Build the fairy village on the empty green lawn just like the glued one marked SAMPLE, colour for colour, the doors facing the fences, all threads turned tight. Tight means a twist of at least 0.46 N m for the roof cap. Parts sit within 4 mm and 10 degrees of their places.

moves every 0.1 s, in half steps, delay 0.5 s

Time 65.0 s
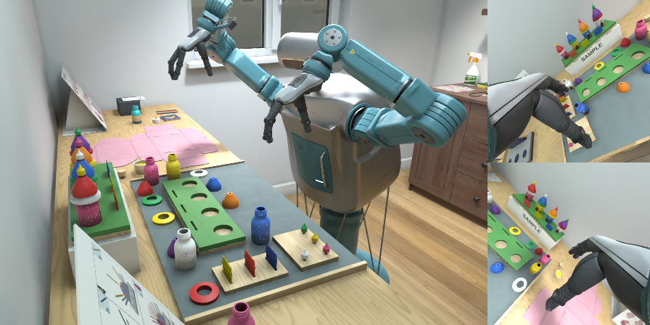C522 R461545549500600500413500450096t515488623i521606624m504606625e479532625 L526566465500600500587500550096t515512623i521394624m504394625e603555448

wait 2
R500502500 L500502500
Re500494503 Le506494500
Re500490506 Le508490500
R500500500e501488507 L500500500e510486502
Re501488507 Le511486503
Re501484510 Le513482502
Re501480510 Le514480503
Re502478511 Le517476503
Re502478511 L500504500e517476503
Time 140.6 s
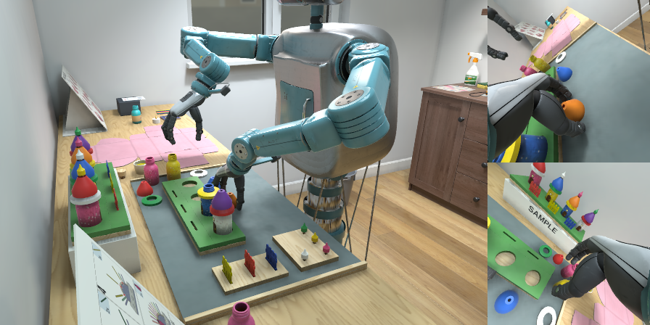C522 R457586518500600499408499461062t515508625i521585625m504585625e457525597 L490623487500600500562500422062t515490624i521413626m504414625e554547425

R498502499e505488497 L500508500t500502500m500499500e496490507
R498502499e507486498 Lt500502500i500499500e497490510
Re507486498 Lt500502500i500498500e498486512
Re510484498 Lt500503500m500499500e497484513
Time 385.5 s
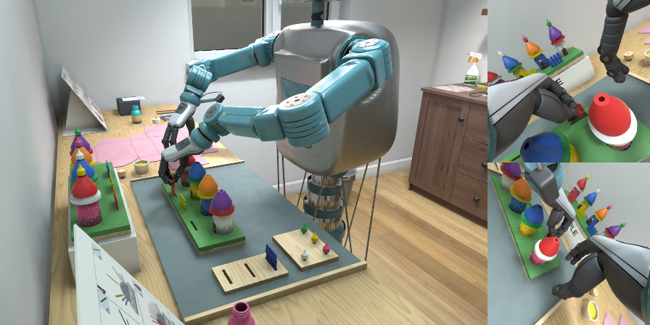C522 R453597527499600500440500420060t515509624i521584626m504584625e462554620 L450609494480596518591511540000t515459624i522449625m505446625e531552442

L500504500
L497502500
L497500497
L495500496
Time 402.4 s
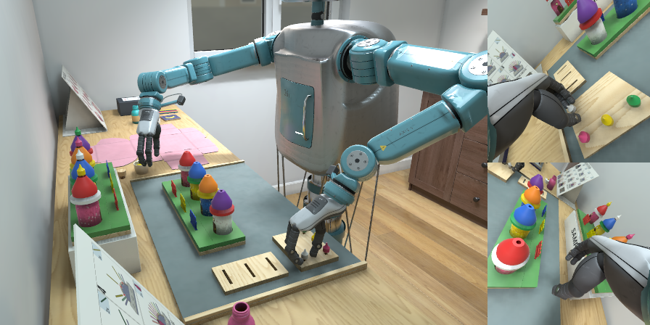C522 R433597508500600500488500401060t515509624i521584626m504584625e460549599 L532619419500600500592500539024t515473625i522434625m504434626e615531428

Lt500493500i500505500m500506500
Lt500494500i500506500m500506500
Lt500494500i500506500m500506500
Lt500498500i499502500m500506500
Lt500497499i499503499m500502499
Lt500492497i499505498m500502498
Lt501486495i500508497m501503497
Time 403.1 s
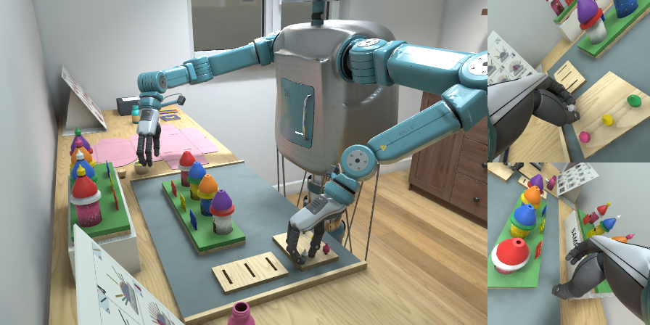C522 R433597508500600500488500401060t515509624i521584626m504584625e460549599 L532619419500600500592500539012t515466625i522439626m504440626e615531428

Lt501488496m501503498
L500496500
L500474500
L495450506
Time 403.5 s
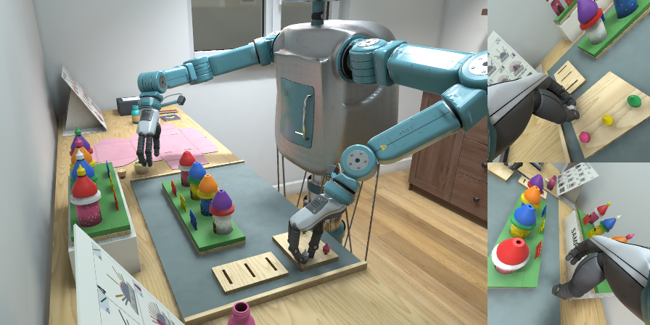C522 R433597508500600500488500401060t515509624i521584626m504584625e460549599 L532619419500600500592500540008t515465625i521441626m504444626e615531428

L475440526t501488497m500504499
L453446549t501488496
L437458568i499508497
L432466574t501487496i499509497m500505498
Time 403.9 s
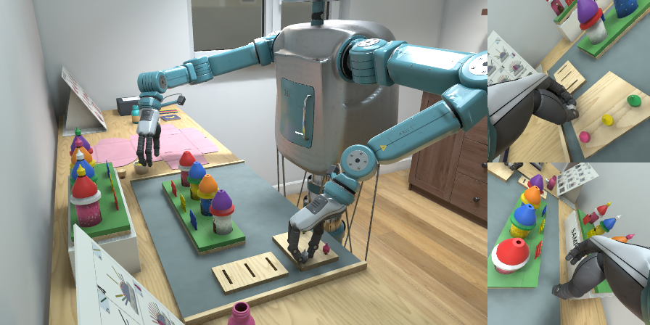C522 R433597508500600500488500401060t515509624i521584626m504584625e460549599 L532619419500600500592500539006t515464625i522441626m504443625e616531428

L431468575t501486495i499510496
L432470576i499510497
L431470575
L430470577
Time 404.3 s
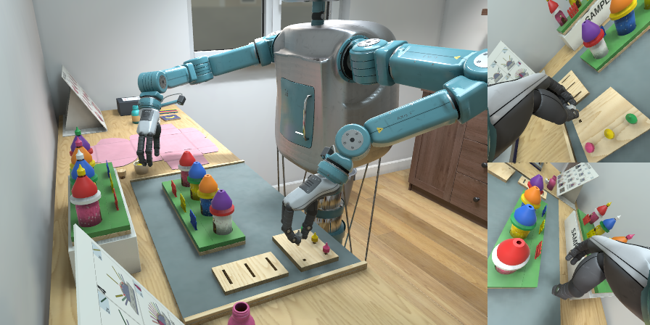C522 R433597508500600500488500401060t515509624i521584626m504584625e460549599 L526607426500600500592500539006t515464625i522441626m504443626e613531427

L430470577e385506487
L432470576e379498497
L431468575
L432468576
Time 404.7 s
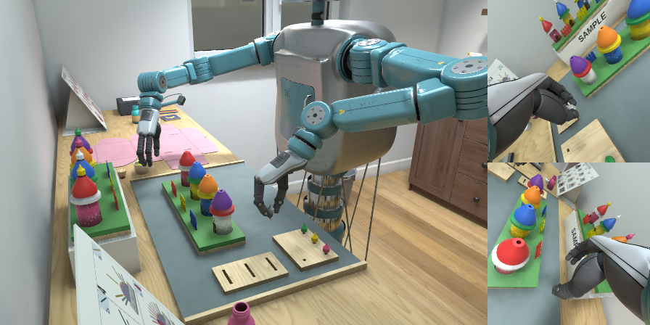C522 R433597508500600500488500401060t515509624i521584626m504584625e460549599 L512601442500600500592500540006t515463624i522441626m504444626e596535421

L431470575
L431470575
L431470575
L432470576e398484549
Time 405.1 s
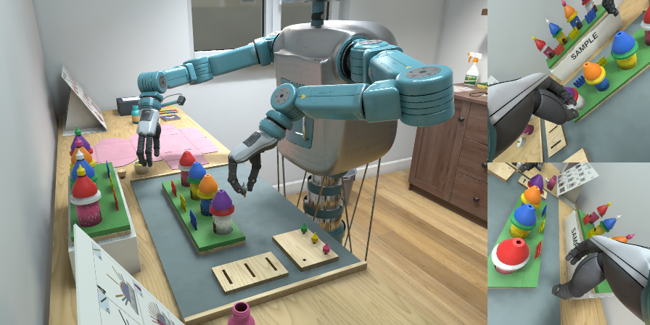C522 R433597508500600500488500401060t515509624i521584626m504584625e460549599 L497595458500600500592500540006t515463624i522441626m504444626e572535420

L435472573
L442478566
L460500544
L478520523
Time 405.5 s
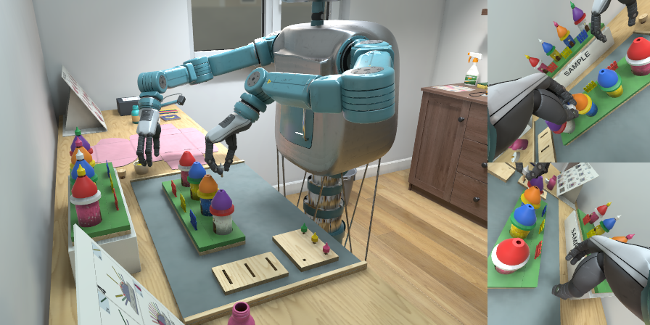C522 R433597508500600500488500401060t515509624i521584626m504584625e460549599 L483588473500600500592500540006t515463624i522441626m504444626e549535427

L494520508
L499508502
Lt502487496
hold
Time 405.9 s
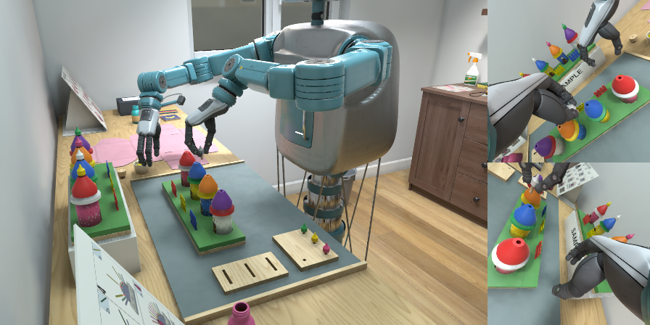C522 R433597508500600500488500401060t515509624i521584626m504584625e460549599 L470583488500600500592500540006t515463624i522441626m504444626e532533437

hold
L500504500499500502500
L503508500493500505500
L503510500490500505500
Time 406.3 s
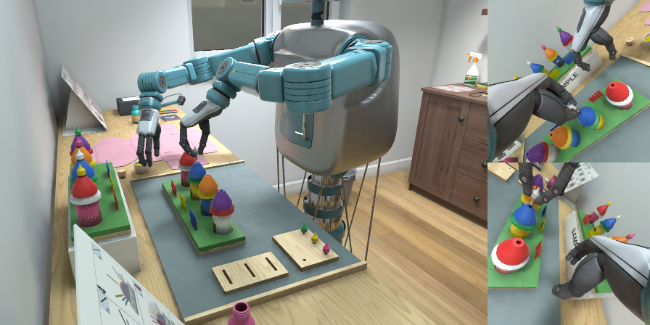C522 R433597508500600500488500401060t515509624i521584626m504584625e460549599 L468586489500600500592500540006t515463624i522441626m504444626e531535438

L502508501
hold
L500504500
L500506500
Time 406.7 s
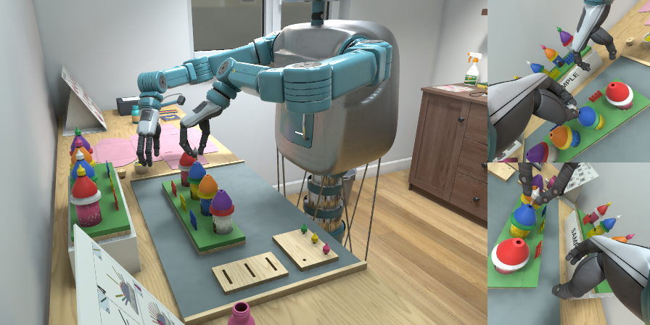C522 R433597508500600500488500401060t515509624i521584626m504584625e460549599 L468587489499600499592501540006t515463625i522441626m504444626e531535438

L500510500
L500510500
L500510500
L500510500
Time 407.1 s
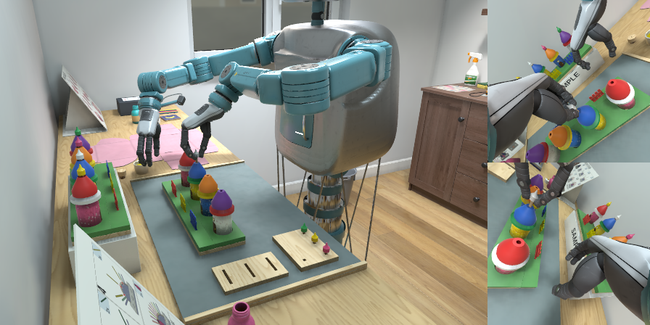C522 R433597508500600500488500401060t515509624i521584626m504584625e460549599 L468588489497600495592505539006t515463625i522441626m504444626e531536438

L500510500
L500510500
hold
hold
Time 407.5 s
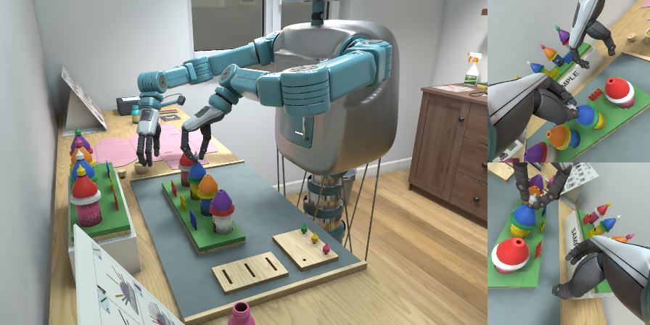C522 R433597508500600500488500401060t515509624i521584626m504584625e460549599 L468590489497600495592504539006t515463625i522441626m504444626e531537438

R495512512498480499500 L500502500t503488496i498509497m500504498
R491526523500460500500 Lt501495499i499504499m500502499
R486538532500446500500 Lt500501500i501500500m500499500
R486538532500440500500 L500500500i501499500
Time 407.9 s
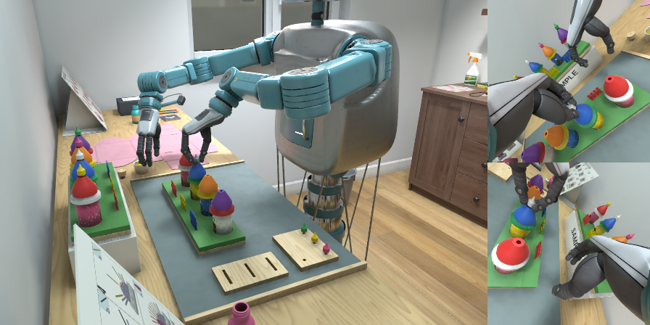C522 R433597508500600500488500401060t515509624i521584626m504584625e460549599 L468592489497600495592505539006t515463625i522441626m504444626e531538438

R487534528500448500500 Lt500501500i500498500m500498500e498492499
R490526521500462500500 Lt500502500i500498500m500497500
R495514512500478500500 L500496500t500504500i500496500m500494500
L500488500t500508499i499492499m500491499
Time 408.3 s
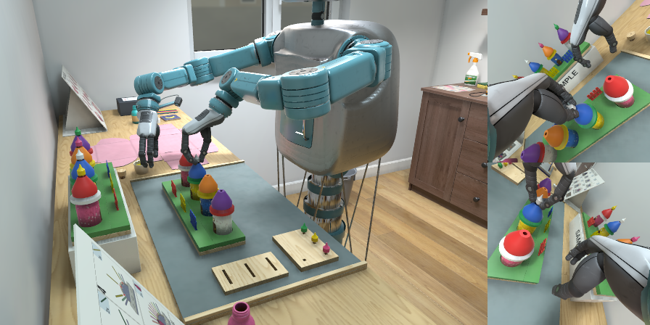C522 R432601511500600500506500400060t515509624i521584626m504584625e461552598 L468592489497600495592505539007t515464625i522441626m504444626e531538438

L501468498i499495500m500493500
L505454494500502500500t500504500i499498500
L526466470501508498500
L546492442501516498500
